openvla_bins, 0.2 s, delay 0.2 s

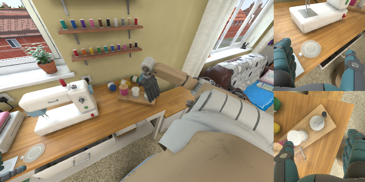R 78 -9 759, 5 54 84, 64 63 -44, 156, tips 0 -96 181, 43 93 184, 14 93 184, -14 93 184, -43 93 184. L -655 381 457, 24 -10 97, 97 0 -24, 156, tips 0 97 180, 43 -93 183, 14 -93 183, -14 -93 183, -43 -93 183. Camera 700, 0 -75 -66

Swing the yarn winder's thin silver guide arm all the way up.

119 136 136 137 106 88 255 128 128 128 128 128 128 128 128 128 128 128 128 128 128 128 128 128 128 128 128 128 255 128 128 128 128 128 128 128 128 128 128 128 128 128 128 128
